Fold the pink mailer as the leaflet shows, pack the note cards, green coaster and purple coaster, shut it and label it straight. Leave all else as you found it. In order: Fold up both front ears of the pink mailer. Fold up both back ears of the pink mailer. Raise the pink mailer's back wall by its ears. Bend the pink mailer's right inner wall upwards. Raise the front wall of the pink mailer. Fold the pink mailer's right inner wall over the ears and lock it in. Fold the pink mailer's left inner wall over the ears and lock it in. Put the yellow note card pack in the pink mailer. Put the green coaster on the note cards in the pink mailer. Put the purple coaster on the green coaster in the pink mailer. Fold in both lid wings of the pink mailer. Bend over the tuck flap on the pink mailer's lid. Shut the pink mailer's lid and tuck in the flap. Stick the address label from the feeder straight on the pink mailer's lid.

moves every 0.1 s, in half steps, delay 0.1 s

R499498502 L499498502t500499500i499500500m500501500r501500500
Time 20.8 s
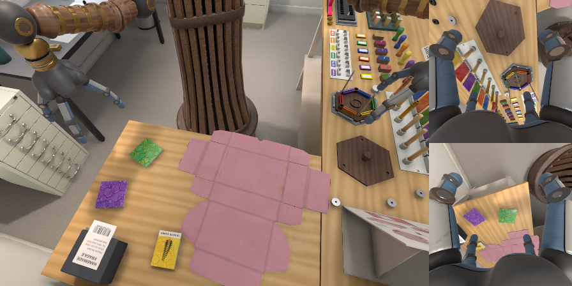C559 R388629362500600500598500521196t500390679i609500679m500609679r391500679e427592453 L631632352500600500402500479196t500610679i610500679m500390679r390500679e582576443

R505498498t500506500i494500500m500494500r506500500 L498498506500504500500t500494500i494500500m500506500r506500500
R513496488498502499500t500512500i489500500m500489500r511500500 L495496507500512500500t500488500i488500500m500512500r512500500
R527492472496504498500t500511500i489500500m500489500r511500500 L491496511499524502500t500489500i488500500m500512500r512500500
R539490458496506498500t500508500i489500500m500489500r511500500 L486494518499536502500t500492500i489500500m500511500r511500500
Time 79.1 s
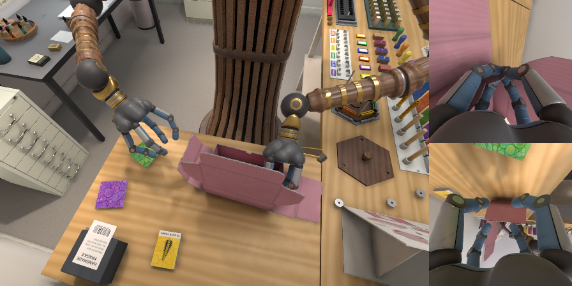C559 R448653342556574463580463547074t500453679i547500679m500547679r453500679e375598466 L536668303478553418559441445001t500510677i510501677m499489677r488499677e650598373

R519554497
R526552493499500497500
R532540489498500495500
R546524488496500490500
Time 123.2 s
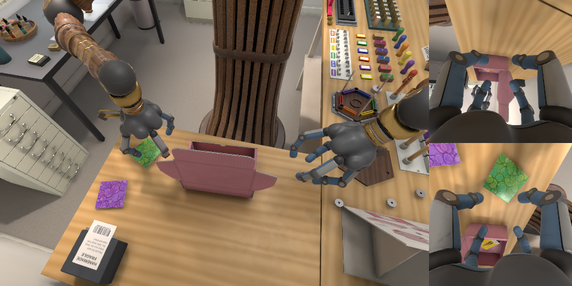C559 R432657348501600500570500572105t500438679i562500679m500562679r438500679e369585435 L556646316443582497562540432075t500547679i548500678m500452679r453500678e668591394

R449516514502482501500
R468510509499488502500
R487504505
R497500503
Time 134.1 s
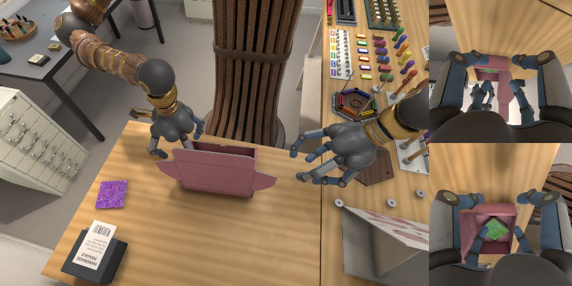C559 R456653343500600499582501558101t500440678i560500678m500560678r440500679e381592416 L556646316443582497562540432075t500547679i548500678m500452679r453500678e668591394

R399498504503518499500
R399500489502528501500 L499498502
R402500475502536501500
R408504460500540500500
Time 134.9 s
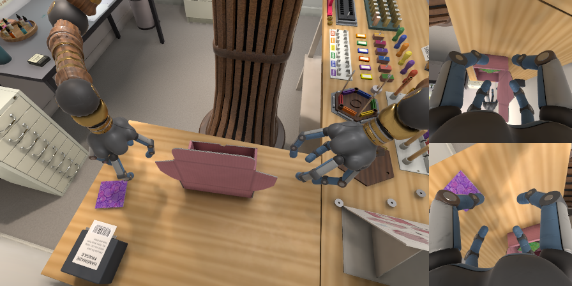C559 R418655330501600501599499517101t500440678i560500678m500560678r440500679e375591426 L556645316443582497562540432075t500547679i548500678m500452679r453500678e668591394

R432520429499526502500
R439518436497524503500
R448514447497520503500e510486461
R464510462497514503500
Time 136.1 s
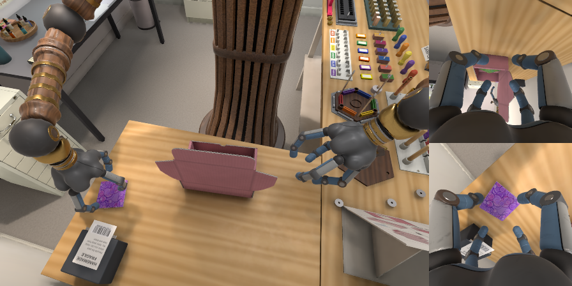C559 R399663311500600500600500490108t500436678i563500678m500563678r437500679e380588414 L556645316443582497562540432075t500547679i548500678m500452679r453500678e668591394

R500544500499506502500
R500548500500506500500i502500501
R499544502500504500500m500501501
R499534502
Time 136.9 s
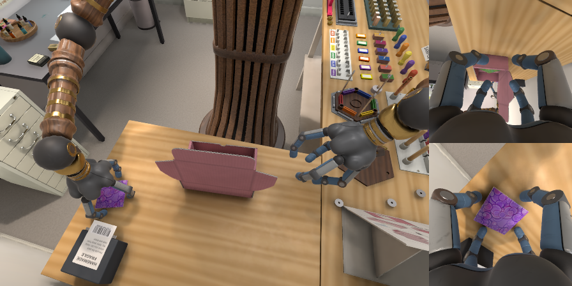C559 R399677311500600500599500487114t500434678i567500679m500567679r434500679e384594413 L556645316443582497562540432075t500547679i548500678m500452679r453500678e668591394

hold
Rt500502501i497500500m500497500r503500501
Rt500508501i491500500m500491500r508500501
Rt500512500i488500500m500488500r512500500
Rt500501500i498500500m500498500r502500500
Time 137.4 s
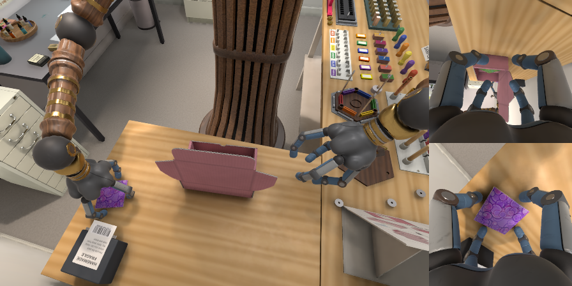C559 R399677310500600500599500487103t500439679i562500679m500562679r437500679e384594413 L556646316443582497562540432075t500547679i548500678m500452679r453500678e668591394

Rt500505499i493500499m500493499r508500499
Rt500508498i489500497m500488497r511500497
Rt500510498i486500497m500486497r514500497
hold
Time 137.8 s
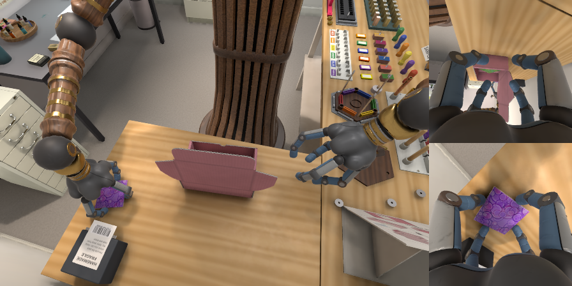C559 R399677310500600500599500487093t500444679i556500678m500557678r443500678e384594413 L556646316443582497562540432075t500547679i548500678m500452679r453500678e668591394

hold
Ri489500498
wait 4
R500498504
R500494504
R500484504e494490498
R500474506e489486500
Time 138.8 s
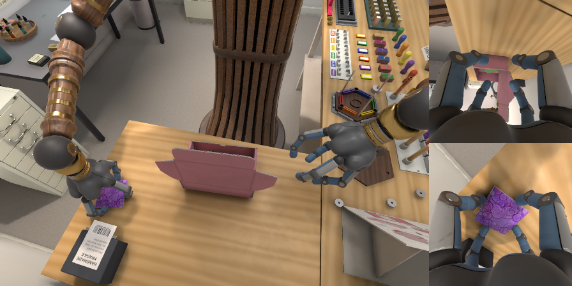C559 R399677311500600500599500487093t500444679i556500679m500556678r444500678e383593414 L556646316443582497562540432075t500547679i548500678m500452679r453500678e668591394

R502460512
R508450518500498500500
R517444528500494500500
R529444540500488500500
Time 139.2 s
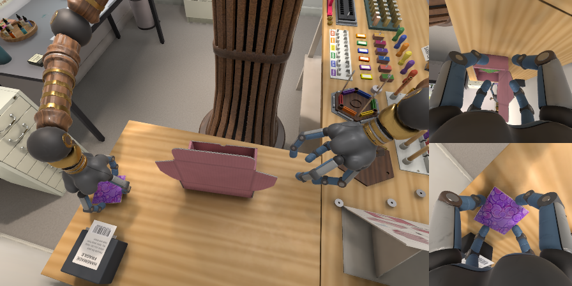C559 R400668314499600500599501488093t500444679i556500679m500556678r444500678e380591417 L556645316443582497562540432075t500547679i548500678m500452679r453500678e668591394

R546450551500480500500
R559460561501476498500
R570466567503472499500e487498527
R575470570503468499500e488496523
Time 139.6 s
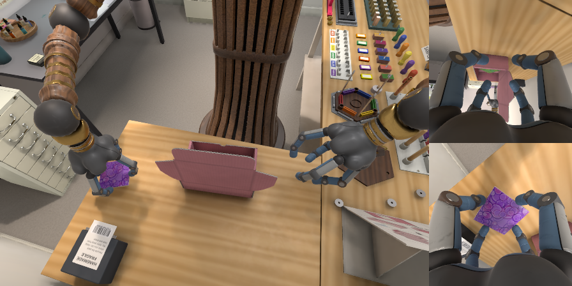C559 R409659323499600499600501500093t500444679i556500679m500556678r444500678e377592424 L556645316443582497562540432075t500547679i548500678m500452679r453500678e668591394

R581476565503464499500e493498517
R585482561503460499500e498498506
R590486554503456499500
R594492545501454498500
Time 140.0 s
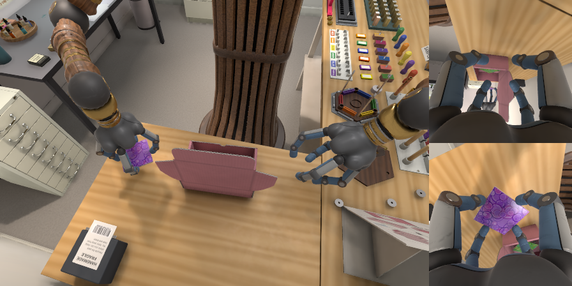C559 R428653338499600499595501530093t500444679i556500679m500556678r444500678e375591428 L556645316443582497562540432075t500547679i548500678m500452679r453500678e668591394

R598496529501460498500
R602498515501468498500
R601500500500478500500
R603500490498488499500
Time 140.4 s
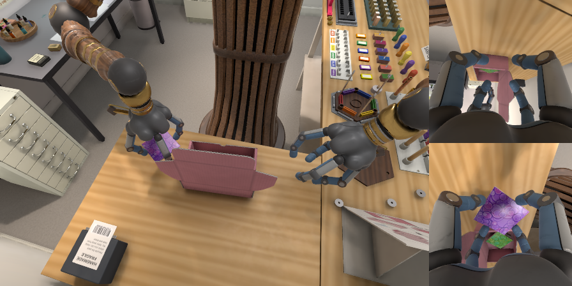C559 R450653343500600499583501555093t500444679i556500679m500556678r444500678e380592418 L556645316443582497562540432075t500547679i548500678m500452679r453500678e668591394

R603498481
R603498475498498499500
R604498473496500498500
R599498475
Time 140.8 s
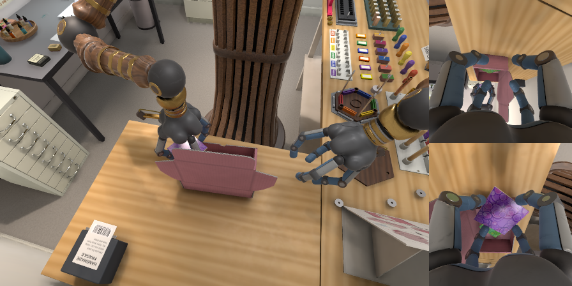C559 R473653338499600498581502558093t500444679i556500679m500556678r444500678e393595402 L556646316443582497562540432075t500547679i548500678m500452679r453500678e668591394

R588498480496500500500
R574498483
R552498489
R531498493
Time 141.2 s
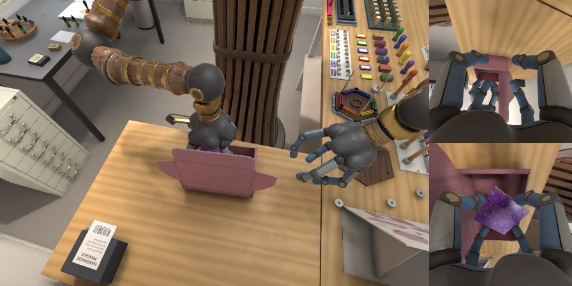C559 R491653334498600496581503558093t500444679i556500679m500556678r444500678e405596391 L556646316443582497562540432075t500547679i548500678m500452679r453500678e668591394

R513498499
hold
hold
R497498501498500499500
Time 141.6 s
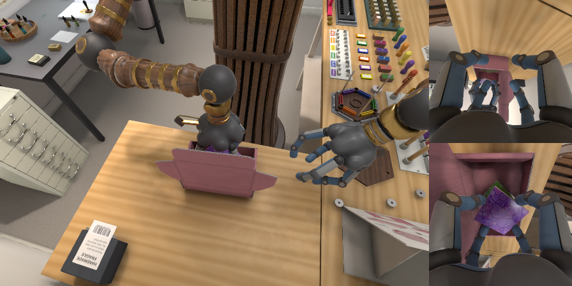C559 R494653333499600496581503558093t500444679i556500679m500556678r444500678e406596390 L556645316443582497562540432075t500547679i548500678m500452679r453500678e668591394

hold
hold
R498502499
R498510495
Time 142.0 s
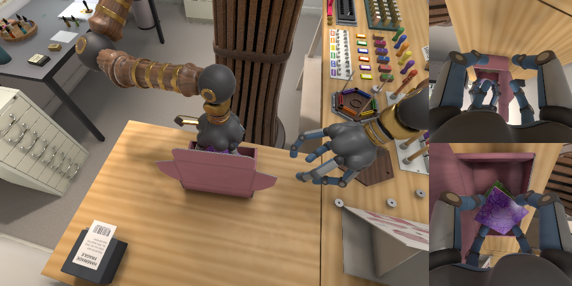C559 R494653333499600495581503558093t500444679i556500679m500556678r444500678e406596390 L556646316443582497562540432075t500547679i548500678m500452679r453500678e668591394

R497522490
R496532488
R497542490t500508498i489499497m501489498r511501498
R497546497
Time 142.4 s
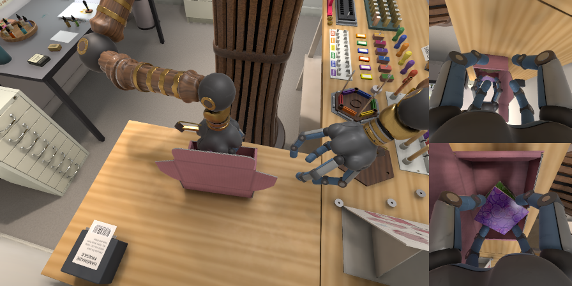C559 R494659330499600496581503558093t500444679i556500679m500556678r444500678e408598391 L556646316443582497562540432075t500547679i548500678m500452679r453500678e668591394

R497542501
R499534502
R499524502
R499516502
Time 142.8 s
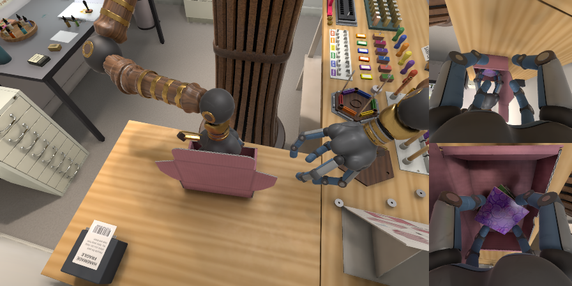C559 R494668329499600496581503558093t500444678i556500678m501557678r444501679e409601393 L556645316443582497562540432075t500547679i548500678m500452679r453500678e668591394

R497510501
hold
R499500502
R499500502
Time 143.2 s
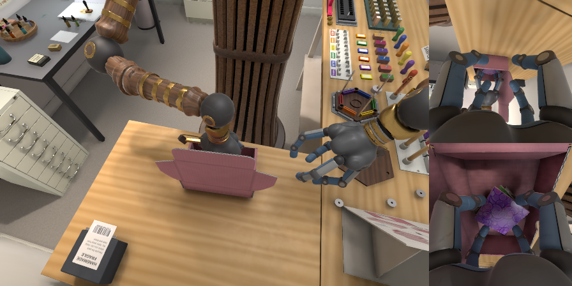C559 R494670329499600496581503558093t500444678i556500678m501557678r444501679e409601393 L556646316443582497562540432075t500547679i548500678m500452679r453500678e668591394

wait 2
Rt500504499i494500499m500494499r506500499
Rt500499500i499500500m500499500r501500500
Ri501500500m500501500r499500500
Rt500499500i502500500m500502500r498500500
Rt500498500i502500500m500502500r498500500
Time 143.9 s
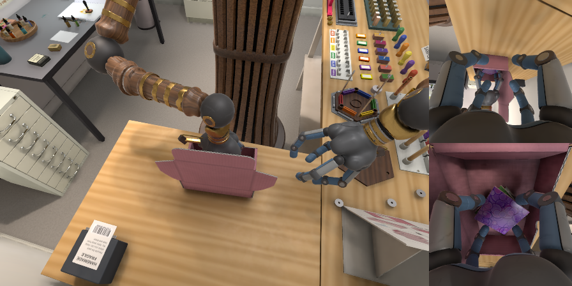C559 R494670329499600496581503558096t500443679i558500678m500558679r442501679e409601393 L556646316443582497562540432075t500547679i548500678m500452679r453500678e668591394

Rt500497500i502500500m500503500r497500500
Rm500502500
Rt500498500i502500500
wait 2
R498494504i501500501
R498488504
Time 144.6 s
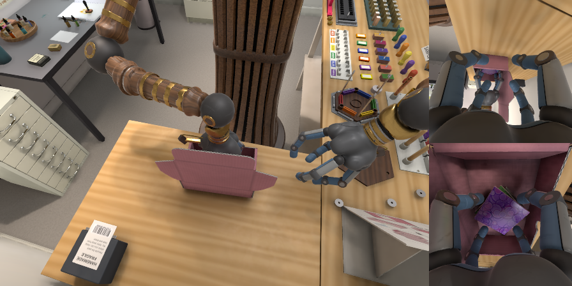C559 R494670329499600495581503558102t500439679i561500678m500560679r439501679e409601393 L556646316443582497562540432075t500547679i548500678m500452679r453500678e668591394

R498478504e496488490
R498466506
R495452511
R489444517501498498500
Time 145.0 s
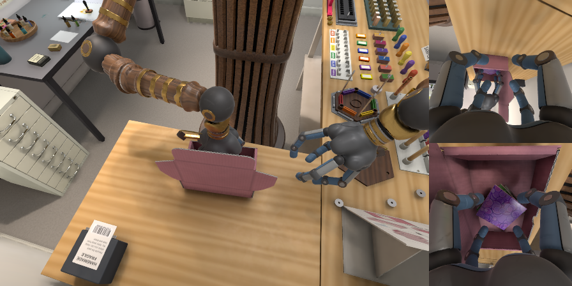C559 R493663330499600495581504558102t500439679i561500679m500560679r439501679e407599392 L556646316443582497562540432075t500547679i548500678m500452679r453500678e668591394

R473444524502498496500
R452452528500500494500
R431464530501500492500
R414478532503500488500
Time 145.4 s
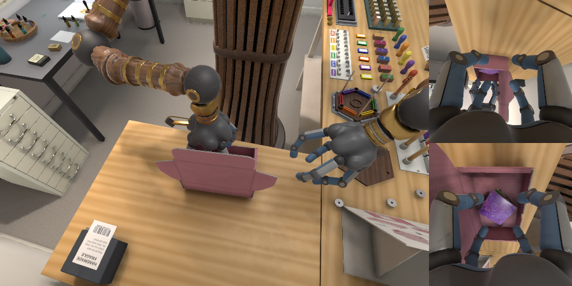C559 R484653336504600495581500559102t500439679i561500679m500560679r439501679e397597399 L556646316443582497562540432075t500547679i548500678m500452679r453500678e668591394

R402486529503500486500
R399488530503500486500
R398488528500502485500e429480594
R398488521496508479500e435482607
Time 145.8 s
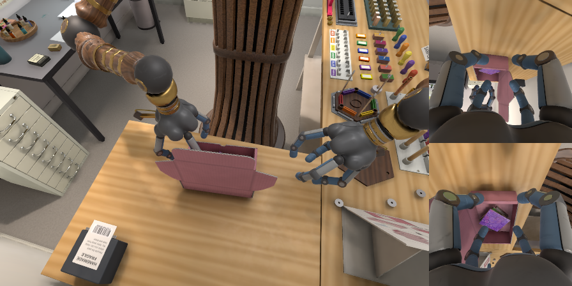C559 R463650342515599495581491558102t500439679i561500679m500560679r439501679e382596420 L556645316443582497562540432075t500547679i548500678m500452679r453500678e668591394

R397488514492514471500e441480618
R397488508491520464500e443470624
R402488503490524461500e464484621
R414488499490522461500
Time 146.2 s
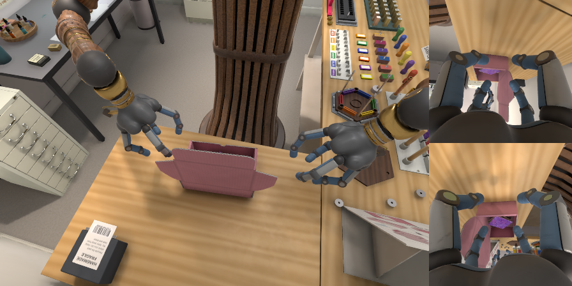C559 R442647343537592485584474548102t500439679i561500679m500560679r439501679e371591447 L556645316443582497562540432075t500547679i548500678m500452679r453500678e668591394

R432492498492518467500
R453494498495514476500
R475496498496508488500
hold
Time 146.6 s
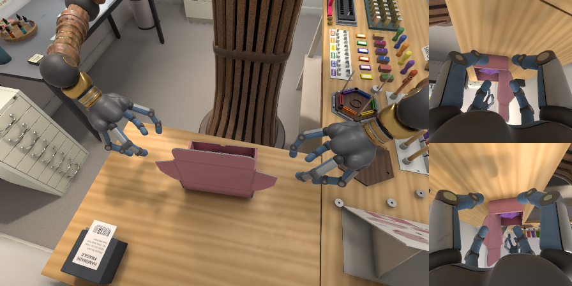C559 R431645342552582476582460541102t500439679i561500679m500560679r439501679e373596461 L556645316443582497562540432075t500547679i548500678m500452679r453500678e668591394

hold
R501500503500500500500
hold
hold
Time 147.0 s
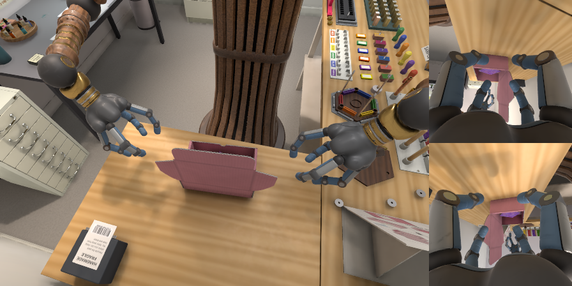C559 R431646342552582476582460541102t500439679i561500679m500560679r439501679e373597461 L556645316443582497562540432075t500547679i548500678m500452679r453500678e668591394

R506492496498492506500t500505500i495500500m500495500r505499500 L494492500497508497500t500495500i496500500m500505500r504500500
R513484488495480511500t500510500i489500500m500490500r511499500 L486484497492520493500
R520474478492464519500t500512500i488500500m500488500r512500500 L475474492484536485500t500497500i496500500e493454422
R525464469489450526500t500511500i487500500m500489500r512500500 L465466490480548479500t500493498i491500498m500510497r509500498e487436395
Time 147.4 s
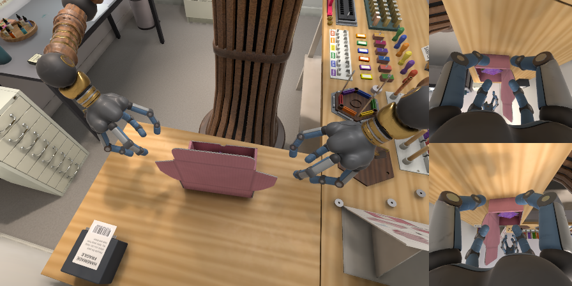C559 R433643339549585481578468554084t500449679i552500679m500552679r448500679e370592453 L553642315448585500553532421066t500543679i544500678m500457679r457500678e667586385

R530458465491440529500t500503500i494500499m500496500r505500499 L460458488481558477500t500500501i499500500m500501500r500501500
R533456462491436529500t500513496i479500493m500480494r521500493e481420376 L458454487483564478500t500502501i501500501
R534456460492436525500t500504500i497500500m500497500r504500500 L457454483484562481500m500496501
R531458456495440522500t500506499i491500498m500491498r509500498 L457460478488558482500t500501500
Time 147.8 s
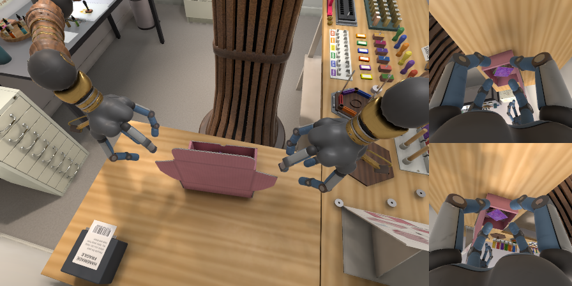C559 R439634331536593495548486586058t500460677i536500676m500537676r464500676e366575427 L544634312465593508515514402065t500543679i542500679m500458679r458500678e659570360

R527468444498454514500t500516494i477500491m500478491r522500491 L457470463493544486500
R522480429499470508500t500498501i505500502m500504502r495500502 L455482445497528492500
R524492430498486504500e537474416 L454494444499512497500e436482439
R531500439499496502500 L452498454
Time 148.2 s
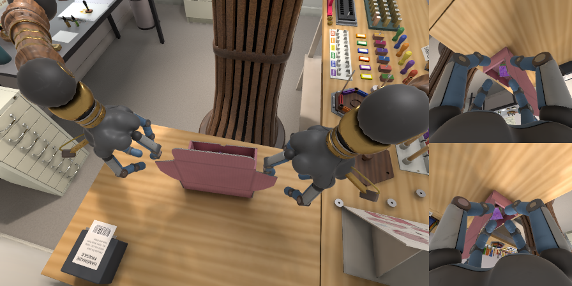C559 R445630317529596503526489596056t500461677i536500677m500537677r464500677e372566406 L535630301474596513492511401066t500543679i543500679m500458679r457500678e645562343

R544502460 L446502478
R556504480 L441506502
R559506492 L441506513
R554508494 L445506512e458504476
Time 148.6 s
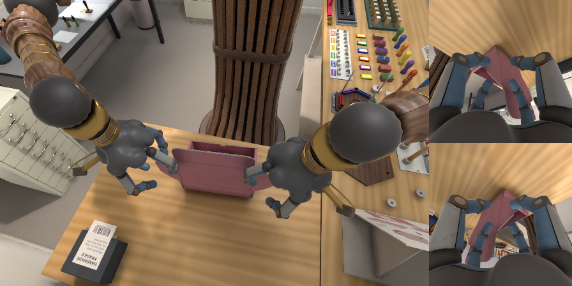C559 R456631310528596503526489596065t500458678i543500679m500542679r458500679e379567396 L522631299474596512493511401066t500543679i543500679m500458679r457500678e635563336

R543506496 L459504509
R528502496 L474502505
R513500499 L488500504
Re502496494
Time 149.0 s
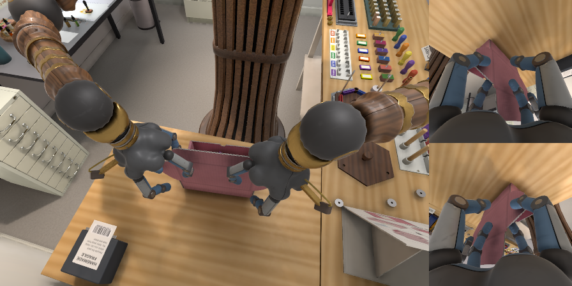C559 R462632309528596503526490596065t500458678i543500679m500542679r458500679e382568392 L516632300474596512493511401066t500543679i543500679m500458679r457500678e630563334

hold
hold
hold
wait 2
L502498501
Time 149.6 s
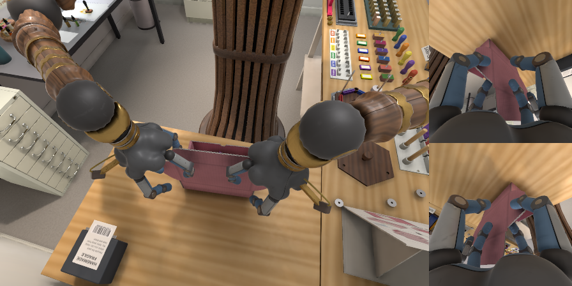C559 R463632309528596503526490596065t500458678i543500679m500542679r458500679e382567392 L516632300474596512493511401066t500543679i543500679m500458679r457500678e630564334

hold
hold
hold
R499498502500506500500 L499498502500496500500
R499498502502512501500 L500498500503490499500
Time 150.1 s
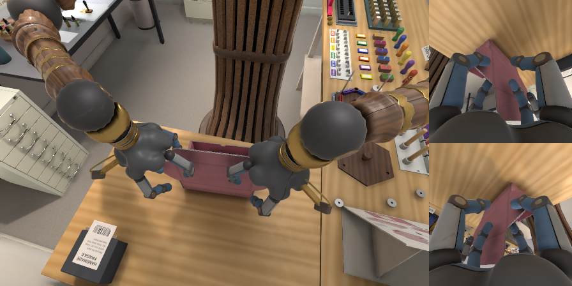C559 R463632309528596503526490596065t500458678i543500679m500542679r458500679e382567393 L516632300474596512493511401066t500543679i543500679m500458679r457500678e630564334

R497500501504520500500 L502500501503480497500
R497500501508526501500 L503500499506472496500
R496500500508532501500 L503500499508468497500
R497500503508534501500 L504502502509466495500e496500498
